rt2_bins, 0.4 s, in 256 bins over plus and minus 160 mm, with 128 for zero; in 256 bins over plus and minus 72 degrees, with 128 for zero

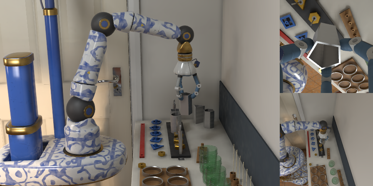R 478 124 234, 1 1 -100, 37 -93 -1, 44, tips 0 -30 146, 25 15 146, -26 15 146. Base. Camera 326 -1632 720, -2 97 -26, 100 1 -3

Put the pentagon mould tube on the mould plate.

0 109 105 103 128 128 123 203 128 128 128 129 128 129 127 128 129 128 128 128
